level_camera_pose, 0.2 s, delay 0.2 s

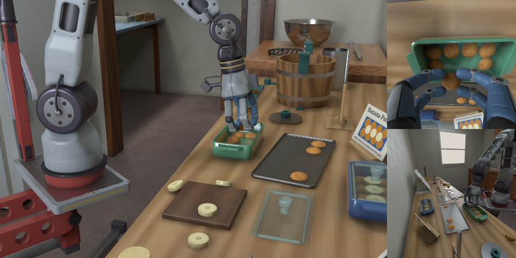R 127 365 1006, 21 97 -7, 33 0 94, 18, tips 18 -18 130, 18 16 130, -18 17 131, -18 -18 131. Base. Camera 422, 0 34 94, 100 1 0
R532591501521597493533500594018t500500500i500500500m500500500r500500500 B500500500

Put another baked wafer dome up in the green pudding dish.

R531592502522597493533500594016i500499499m500498499r500503499
